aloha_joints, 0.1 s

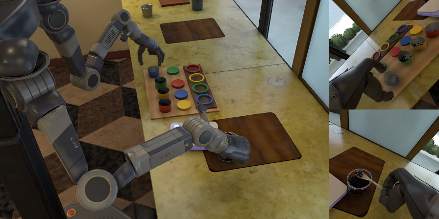R joints 52 54 -79 79 44 -49 33, 618 -224 77, 9 24 -97, 100 -5 8, 0, tips 18 35 106, 19 54 108, 5 34 96, -10 42 59, -22 40 53. L joints 35 18 13 99 28 -96 -53, 423 403 74, 0 -1 -100, -97 24 0, 66, tips 15 -6 124, 24 -87 126, 7 -87 125, -10 -40 66, -21 -39 59. Torso joints 703. Base. Camera 332 -929 887, 8 77 -63, 99 -14 -5
[0.607, 0.312, 0.220, 1.721, 0.496, -1.672, -0.924, 0.69, 0.015, -0.006, 0.124, 0.024, -0.087, 0.126, 0.007, -0.087, 0.125, -0.010, -0.040, 0.066, -0.021, -0.039, 0.059, 0.905, 0.939, -1.377, 1.371, 0.769, -0.855, 0.570, 0.00, 0.018, 0.035, 0.106, 0.019, 0.054, 0.108, 0.005, 0.034, 0.096, -0.010, 0.042, 0.059, -0.022, 0.040, 0.053, 0.703, 0.000, 0.000, 0.000]

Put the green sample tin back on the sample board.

[0.609, 0.314, 0.220, 1.717, 0.494, -1.670, -0.930, 0.69, 0.015, -0.006, 0.124, 0.024, -0.087, 0.126, 0.007, -0.087, 0.125, -0.010, -0.040, 0.066, -0.021, -0.039, 0.059, 0.906, 0.939, -1.377, 1.371, 0.769, -0.855, 0.570, 0.00, 0.018, 0.040, 0.104, 0.020, 0.051, 0.106, 0.005, 0.034, 0.096, -0.010, 0.042, 0.059, -0.021, 0.040, 0.053, 0.703, 0.000, 0.000, 0.000]
